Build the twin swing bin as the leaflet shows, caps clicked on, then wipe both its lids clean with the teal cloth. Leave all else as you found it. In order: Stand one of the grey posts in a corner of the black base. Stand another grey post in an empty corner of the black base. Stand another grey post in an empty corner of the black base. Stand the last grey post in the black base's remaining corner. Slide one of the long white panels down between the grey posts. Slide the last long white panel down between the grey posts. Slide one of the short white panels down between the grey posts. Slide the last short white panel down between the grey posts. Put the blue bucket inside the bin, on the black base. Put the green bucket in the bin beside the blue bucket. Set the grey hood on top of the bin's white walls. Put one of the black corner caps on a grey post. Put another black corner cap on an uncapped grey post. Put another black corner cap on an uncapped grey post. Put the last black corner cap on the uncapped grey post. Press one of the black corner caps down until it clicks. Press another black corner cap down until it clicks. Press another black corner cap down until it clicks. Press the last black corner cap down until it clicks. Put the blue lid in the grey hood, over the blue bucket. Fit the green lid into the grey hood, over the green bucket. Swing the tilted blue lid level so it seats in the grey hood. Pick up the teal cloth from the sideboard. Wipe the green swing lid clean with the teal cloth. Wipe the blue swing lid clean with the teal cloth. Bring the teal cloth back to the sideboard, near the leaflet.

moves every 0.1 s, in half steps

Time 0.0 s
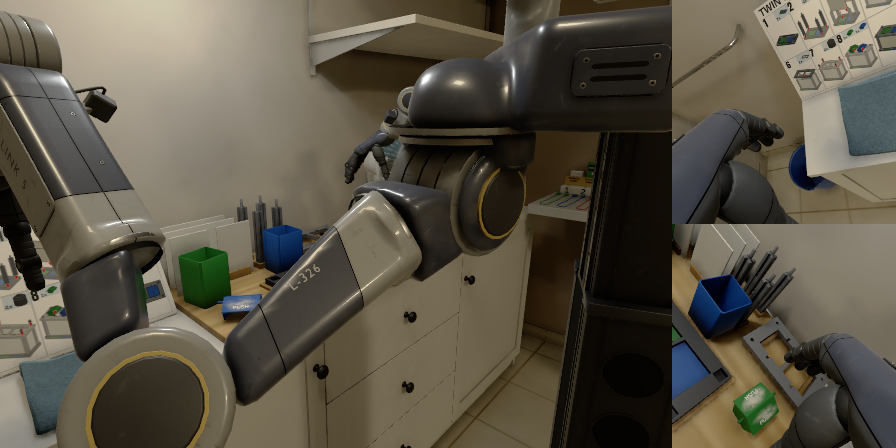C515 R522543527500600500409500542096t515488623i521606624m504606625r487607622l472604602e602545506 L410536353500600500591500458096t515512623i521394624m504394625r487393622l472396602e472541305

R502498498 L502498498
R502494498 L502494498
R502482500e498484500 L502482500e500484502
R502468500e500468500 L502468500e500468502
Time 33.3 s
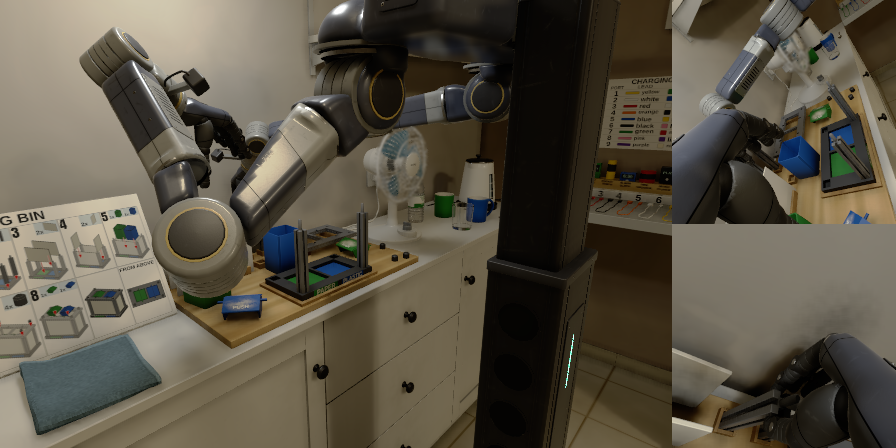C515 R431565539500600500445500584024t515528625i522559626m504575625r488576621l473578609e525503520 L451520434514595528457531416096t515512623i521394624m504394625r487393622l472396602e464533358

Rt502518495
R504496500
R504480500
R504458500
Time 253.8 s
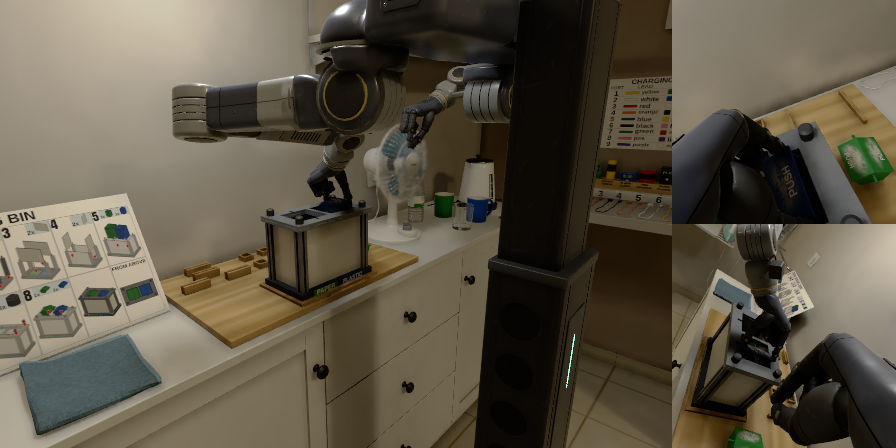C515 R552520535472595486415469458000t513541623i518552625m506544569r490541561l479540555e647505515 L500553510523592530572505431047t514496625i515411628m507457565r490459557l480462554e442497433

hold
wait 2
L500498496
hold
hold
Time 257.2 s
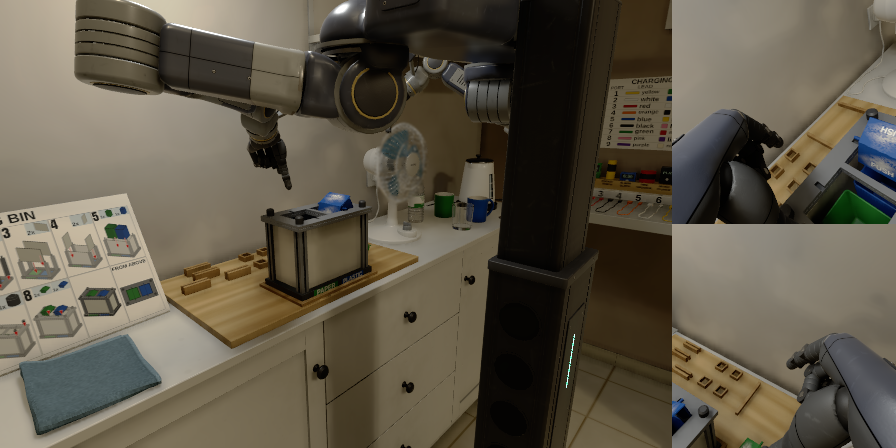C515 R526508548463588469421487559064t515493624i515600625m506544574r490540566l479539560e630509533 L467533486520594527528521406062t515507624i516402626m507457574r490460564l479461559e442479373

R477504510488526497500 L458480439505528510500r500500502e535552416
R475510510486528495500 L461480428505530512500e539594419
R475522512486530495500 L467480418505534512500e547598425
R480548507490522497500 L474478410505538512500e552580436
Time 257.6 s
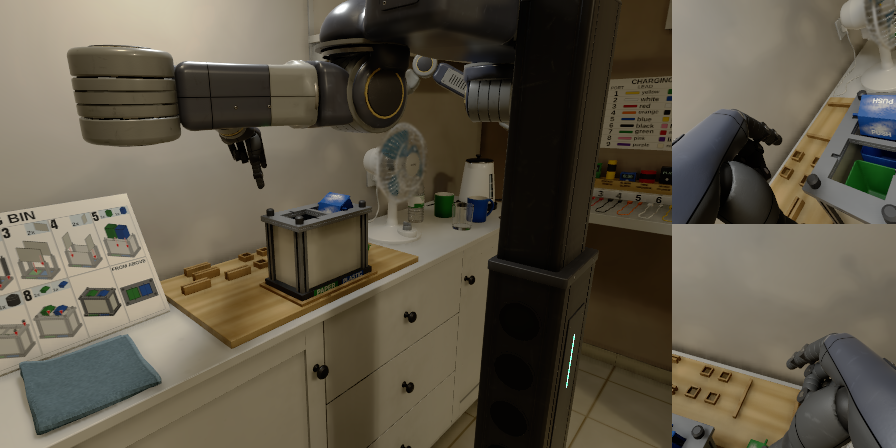C515 R520511551459586468435497576064t515493624i515600625m506544574r490540566l479539560e627505536 L458528471518594528506527404063t515507624i516400626m507457574r490460566l478461560e451494355

R490576505494514498500 L480478405507538514500e555564446
R498592502 L484478405505536514500
R502600500 L486480403503536514500
R502602500e508562467 L484480403503536512500e534526476
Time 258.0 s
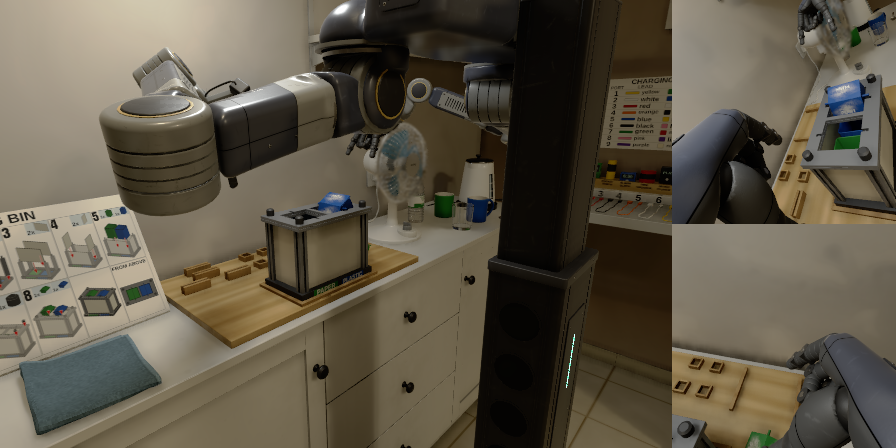C515 R518530552458585468440500580064t515493624i515600625m506544574r490540566l479539560e628516532 L454523451515595528477531408063t515507624i516400626m507457574r490460566l478461560e463506344

R502604498500500500500e508556465 L484482409503534512500e527512482
R502604498e504556464 L487486429503528510500e515504489
R502604498e501554462 L493492450500520506500
R502602500e498550462 L498496476
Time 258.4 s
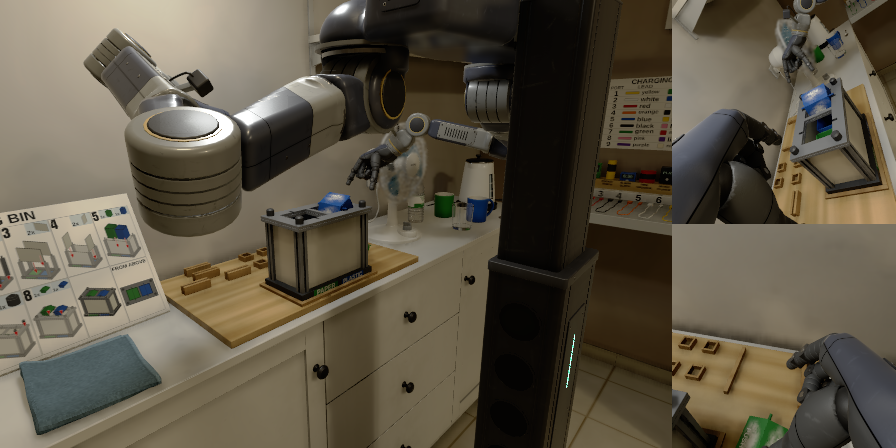C515 R518553552458585468439500580064t515493624i515600625m506544574r490540566l479539560e629528524 L450520435514595529458532415063t515507624i516400626m507457574r490460566l478461560e468508341

R502602500e496548462 L501500492
R502602500e494544464
R502596498e492536470
R502572498e495526478
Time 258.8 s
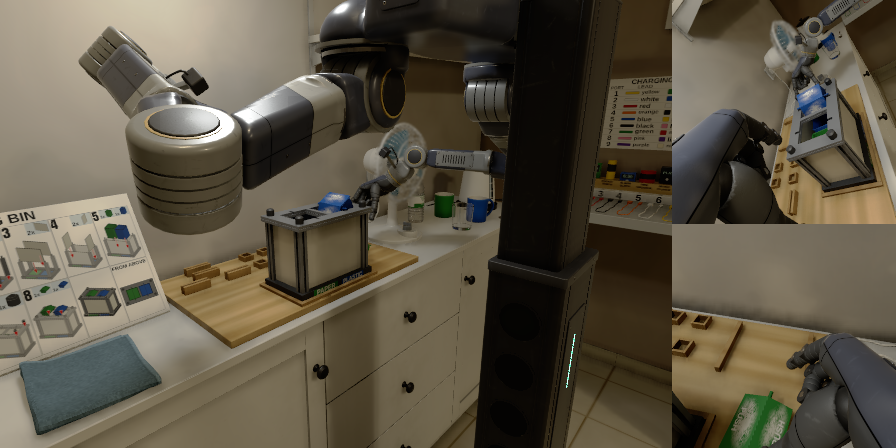C515 R518575552458585468439500579064t515493624i515600625m506544574r490540566l479539560e628538516 L450520434514595528457531415063t515507624i516400626m507457574r490460566l478461560e468508341

R502548498e495516486
R502522500
R502504500
hold
hold
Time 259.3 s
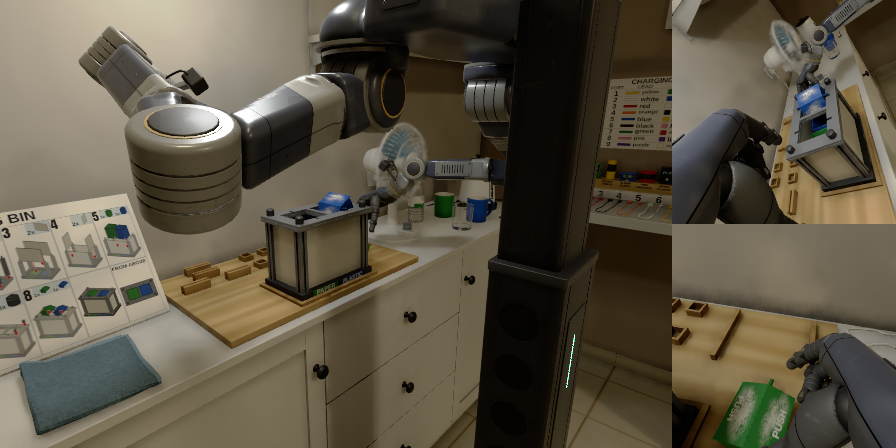C515 R518582552458585468440500580064t515493624i515600625m506544574r490540566l479539560e627540514 L450520434514595527457531415063t515507624i516400626m507457574r490460566l478461560e468508341

hold
hold
R502498500 L502498500
R502498502 L504500502
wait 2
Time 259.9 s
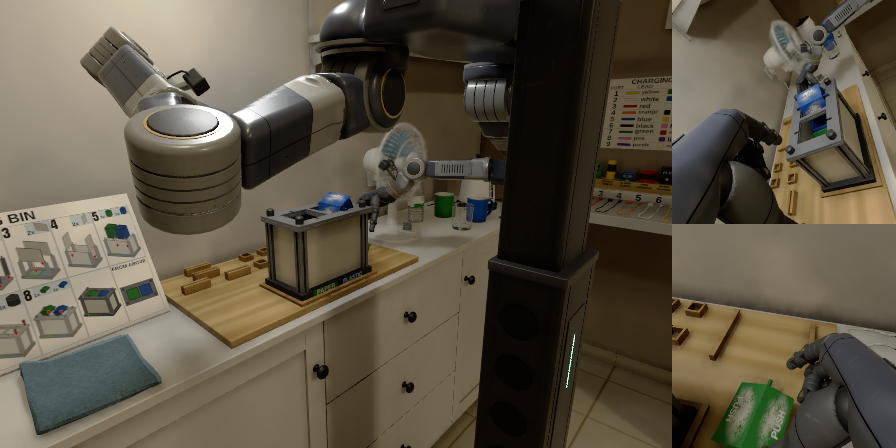C515 R518582552458585468440500580064t515493624i515600625m506544574r490540566l479539560e627540514 L451520435514595527457531415063t515507624i516400626m507457574r490460566l478461560e468508341

hold
R502514498
R502530498
R502544500
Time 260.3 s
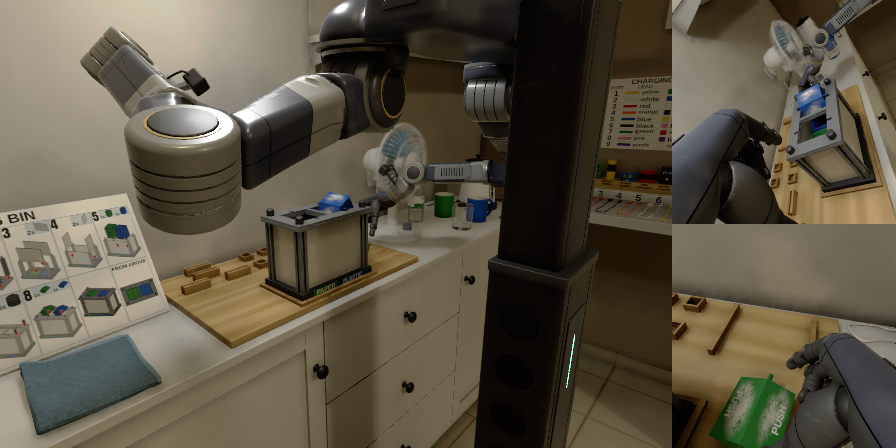C515 R518586552458585468439500580064t515493624i515600625m506544574r490540566l479539560e627541514 L451520435514595527457531415063t515507624i516400626m507457574r490460566l478461560e468508341

R502550500
R502546500
R502534500 L502498498
R502518500
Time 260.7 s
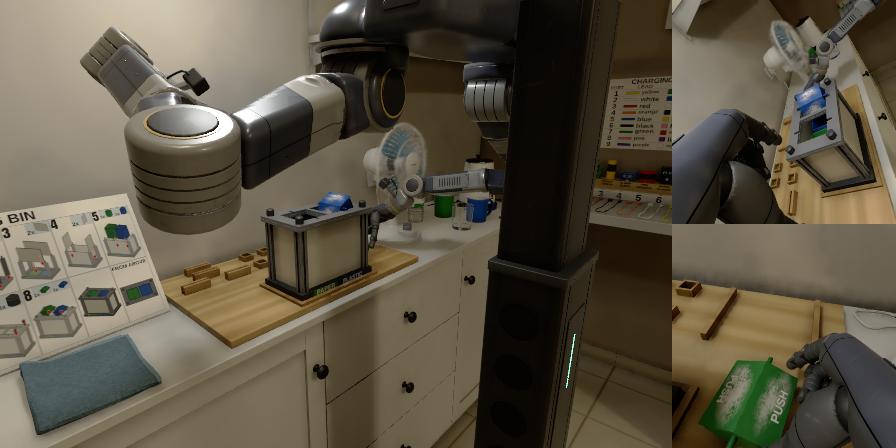C515 R518595552458585468439500580064t515493624i515600625m506544574r490540566l479539560e625544512 L451520435514595527457531415063t515507624i516400626m507457574r490460566l478461560e468508341

hold
hold
R500498498
hold
Rt500504500i500495500
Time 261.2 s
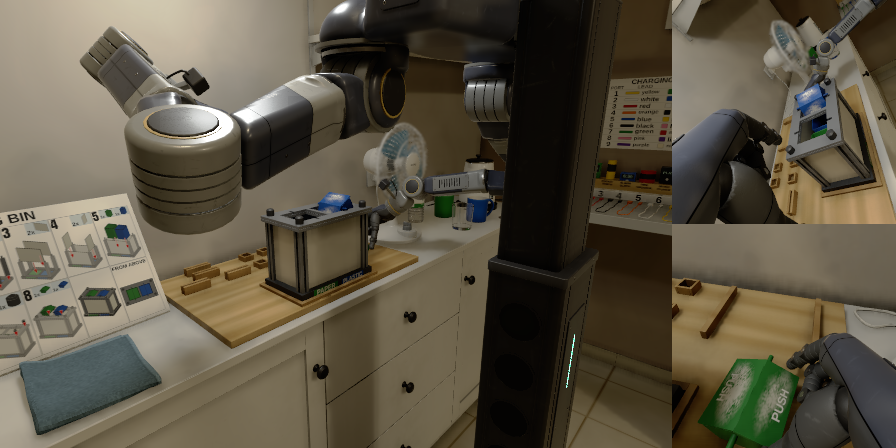C515 R518596552458585468440500580063t515493624i515600625m506544574r490540566l479539560e625544511 L451520434514595527457531415063t515507624i516400626m507457574r490460566l478461560e468508341

Rt500505500
Ri500495500
Rt500504500i500496500
Rt500504500i500495500
Rt500505500i500495500
Rt500504500i500495500
Rt500506501i500494501m500500499
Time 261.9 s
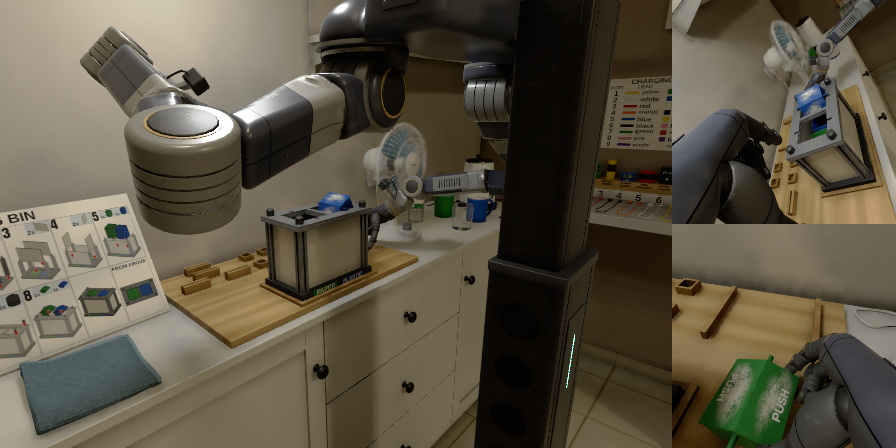C515 R518595552458585468440500580051t515501625i515590626m506544574r490540566l479539560e625544511 L451520434514595527457531415063t515507624i516400626m507457574r490460566l478461560e468508341

Rt501517500i501483500m500500497r500500498l500500498
Rt501528499i502473498r500500497
Rt501530498i502471497m500500497l501500497
Rt501531497i502470496m500500497r500500497l501501497
Rm500500497r500500497
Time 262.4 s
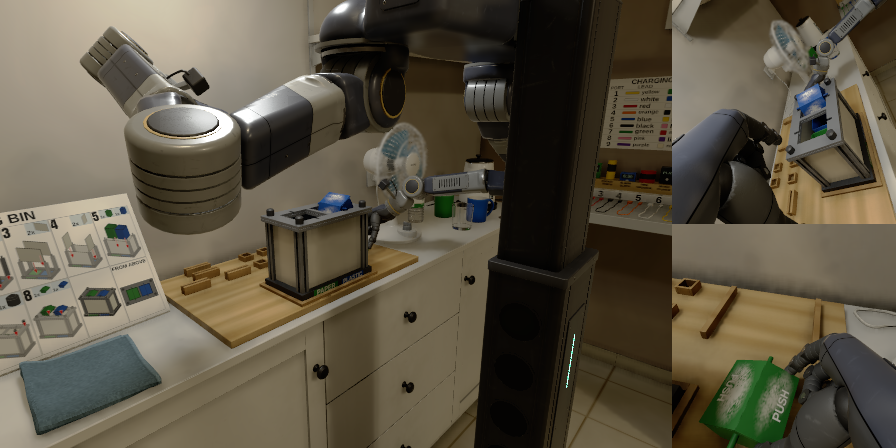C515 R518595552458585468440500580047t515504625i515588625m506544571r490540563l479539557e625544511 L451520434514595527457531415063t515507624i516400626m507457574r490460566l478461560e468508341

Rm500500497l500500497
Ri503471497m500500497r500500497l500500498
Rt502530497l501499499
hold
hold
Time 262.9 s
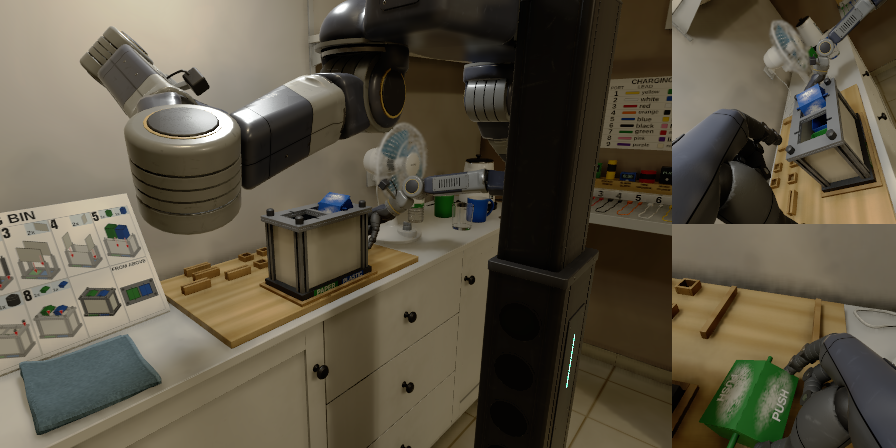C515 R518595552458585468440500580046t515504625i516588625m506544567r491540559l480539554e625544511 L451520434514595527457531415063t515507624i516400626m507457574r490460566l478461560e468508341

hold
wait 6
R502480498e507490508
R502456498
R498430494506498494500
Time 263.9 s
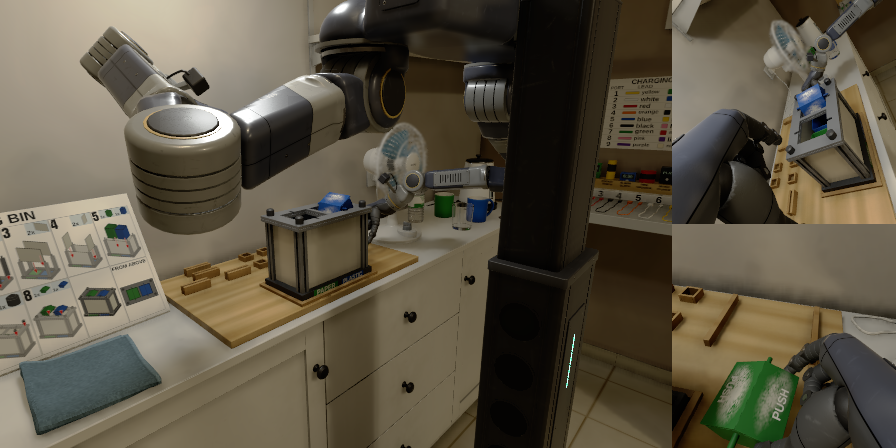C515 R518589552458585469439500580046t515504625i516588625m506544567r491540559l480539554e626542513 L451520434514595527457531415063t515507624i516400626m507457574r490460566l478461560e468508341

R495410488509498489500
R491400485511498487500
R491400483511496487500e491462551
R491398483511496485500e486452561
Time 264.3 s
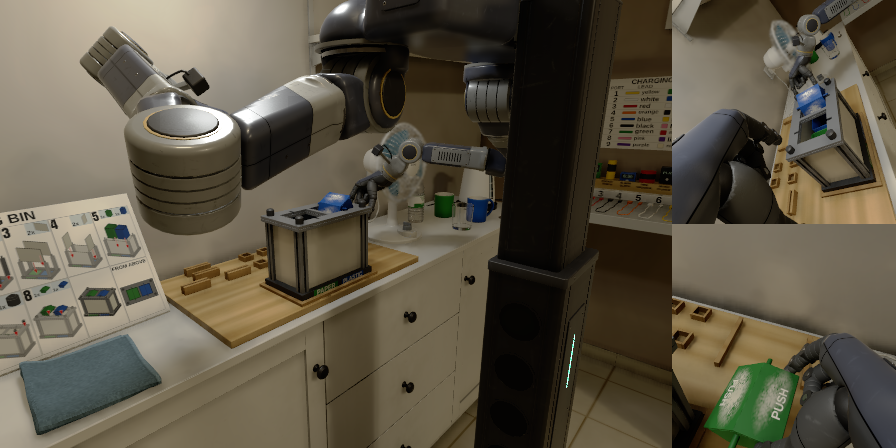C515 R516568549468591476438499578046t515504625i516588625m506544567r491540559l480539554e625536520 L451520434514595527457531415063t515507624i516400626m507457574r490460566l478461560e468508341

R491398483511496485500e476446564
R489400481511496487500e470440564
R487400479513496487500e462432567
R482404471513496485500e446424570
